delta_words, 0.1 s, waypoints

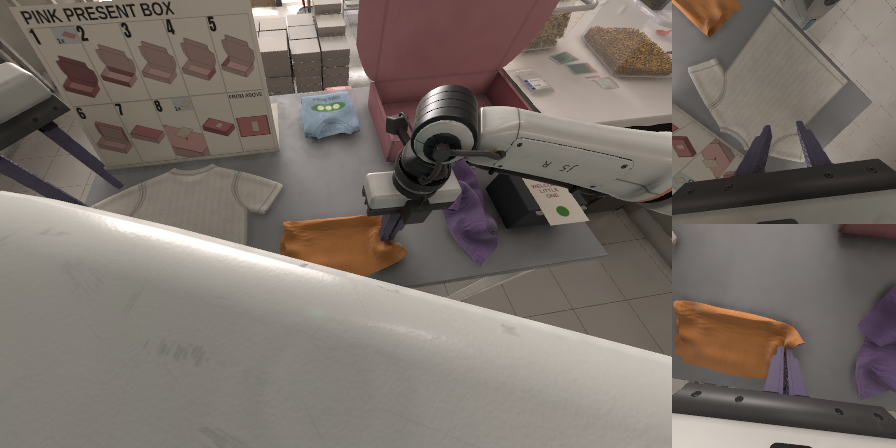R 102 435 209, -5 100 0, 99 5 14, 3. L -388 321 228, 1 100 0, -52 0 -85, 46. Base. Head 15 62. Camera 1264, 0 88 47, 100 0 0

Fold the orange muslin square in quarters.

R left 25 up 29 away 1 tipright 5 close 3 L right 1 away 1 close 1 B500500500 E498498
